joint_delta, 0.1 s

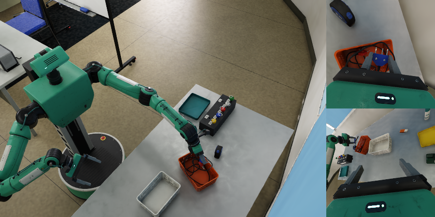R joints 58 57 -39 124 67 -69 -125, 600 -213 286, 66 46 -60, 22 -87 -44, 110. L joints 83 15 -66 30 59 -63 -113, 941 270 150, 54 1 -84, 67 -61 42, 44. Torso joints 586. Camera 1341 -430 1535, -46 46 -76, 75 66 -5

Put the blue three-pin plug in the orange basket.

L494490494500493533425491
